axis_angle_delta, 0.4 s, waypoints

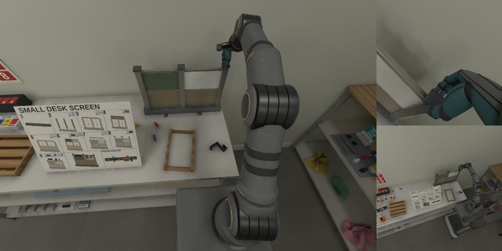R 631 -48 290, -1 -1 -100, 100 -1 -1, 27, tips 14 19 105, 18 59 105, 4 59 105. Base. Camera 13 154 694, 59 -4 -81, -6 -100 0

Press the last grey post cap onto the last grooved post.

position: 0.1 0.3 -0.2; rotation: 0.99 0.03 0.10 4.8; gripper: 1.1; thumb: 0.0 1.5 -0.4; index: -0.1 -0.9 -0.2; middle: 0.0 -0.5 -0.1
base: 0.0 0.0 0.0
